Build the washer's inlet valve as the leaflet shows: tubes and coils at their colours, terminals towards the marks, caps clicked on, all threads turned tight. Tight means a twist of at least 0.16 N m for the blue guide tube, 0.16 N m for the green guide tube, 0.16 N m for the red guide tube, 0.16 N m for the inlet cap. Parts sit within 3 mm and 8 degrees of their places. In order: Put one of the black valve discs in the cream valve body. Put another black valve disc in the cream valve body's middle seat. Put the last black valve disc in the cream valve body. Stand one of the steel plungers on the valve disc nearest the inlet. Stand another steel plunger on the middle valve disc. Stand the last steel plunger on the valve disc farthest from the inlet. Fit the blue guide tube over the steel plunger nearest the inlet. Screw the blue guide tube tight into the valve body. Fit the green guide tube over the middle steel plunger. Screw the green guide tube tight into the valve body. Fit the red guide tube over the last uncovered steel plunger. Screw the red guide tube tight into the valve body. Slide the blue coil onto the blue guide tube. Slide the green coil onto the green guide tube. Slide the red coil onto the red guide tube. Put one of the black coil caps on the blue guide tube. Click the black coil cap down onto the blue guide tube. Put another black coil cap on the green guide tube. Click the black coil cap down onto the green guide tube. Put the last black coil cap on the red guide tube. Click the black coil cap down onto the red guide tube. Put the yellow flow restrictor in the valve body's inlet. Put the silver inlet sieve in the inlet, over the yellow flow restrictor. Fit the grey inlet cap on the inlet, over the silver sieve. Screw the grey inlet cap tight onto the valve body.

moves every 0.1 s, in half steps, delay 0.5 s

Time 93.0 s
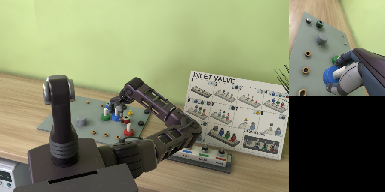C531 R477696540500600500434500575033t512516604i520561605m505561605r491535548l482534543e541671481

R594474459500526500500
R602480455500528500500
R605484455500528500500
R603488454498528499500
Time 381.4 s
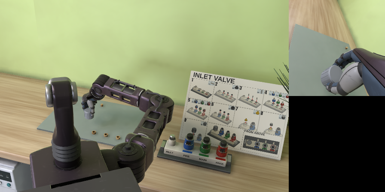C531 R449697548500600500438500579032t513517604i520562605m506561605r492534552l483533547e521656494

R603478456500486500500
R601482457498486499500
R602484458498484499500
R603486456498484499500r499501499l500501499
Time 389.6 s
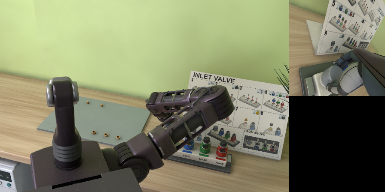C531 R535698514497600502593502536032t512517604i520562605m505561605r491536547l482535543e554624459

R496500502499538502500e460480525
R496500502500538500500e461482523
R496500502502538501500e459486522
R497500500500540500500t504522494m501488496e460488521
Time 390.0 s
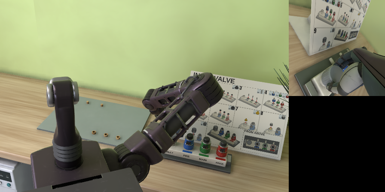C531 R535698514498600503600502509032t512517604i520562605m505562605r491536547l482535543e546617465

R497500500499540502500e463490520
R496500502500540503500e466494520
R498500503502538501500e467496518
R498500503502538501500
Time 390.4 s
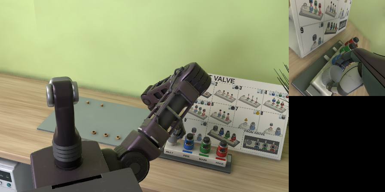C531 R535698514499600503598502481032t512517604i520562605m505562605r491536547l482535543e537613470

R498500503502534501500
R498500503502530501500
R498500503500518500500
hold
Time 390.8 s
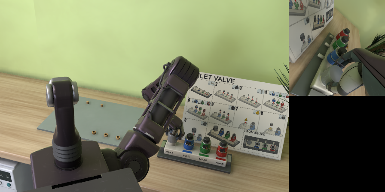C531 R535698513499600503589502455032t513517604i520562605m506562605r491536547l482535543e529610474

hold
R499500502502502501500t502518496i498488498m499490498
R499500502502500501500t501507499i499495499m500496499
R498500503496490502500t500499500i500501500m500501500
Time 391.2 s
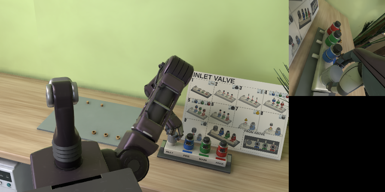C531 R535698513500600504576502434032t513517604i520562605m506562605r491536547l482535543e526611477

R498500503493474503500t500497500i500503500m501503500
R499500502494452501500t500495500i500504500m501505500
R499498502500432500500t500491500i500506500m500507500r500498502l500498502
R500496500500416500500t500494500m500506500r500498505l500498505
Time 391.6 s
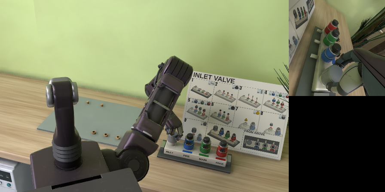C531 R535698513501600503573501432032t513517604i520562606m506562605r491536547l482535543e526612477

R500496497500402500500i500502500m499503500r500498505l500499503e543482455
R501498496500394500500i500499500m499499500r500500503l500500502e571498443
R500498497502392501500r500500502l501500501e583508434
R500498500503394500500t500501500r500500502
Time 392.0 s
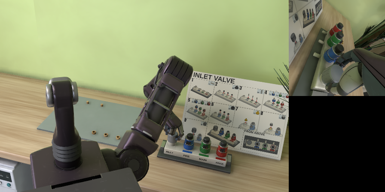C531 R534699514500600500584500446039t513515604i520567606m506566605r491536547l482535543e526611477

R498498499503394500500l500500501
R497500498501394498500r500500502l500500501e546498430
R497500498501394498500l500500501
R498498499500394500500r500500502l500500501
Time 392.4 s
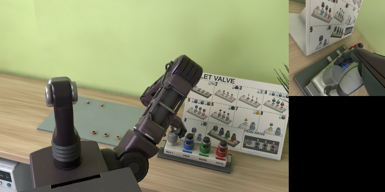C531 R534699514500600499599500510049t513509604i520570606m505571605r492534552l482533546e534608468

R500498500500394500500l500500501
R500498503501394498500l500500501
R499498502503394500500e475482521
R497498500500394500500l501500501e481498533
